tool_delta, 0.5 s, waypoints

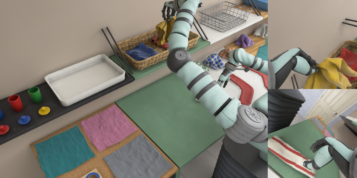R 473 894 1042, 0 100 0, -82 0 -58, 40, tips 12 13 104, 18 66 105, 3 66 105. L 143 475 1093, -20 94 28, 54 34 -77, 0, tips 11 -29 105, 18 -39 105, 2 -41 106. Base. Camera 1028, -3 65 76, 100 4 0

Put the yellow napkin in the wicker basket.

R500500500500500500501t500500500i500500500m500500500 L499493506500500500500t503481493i498511495m502506497 B500500500
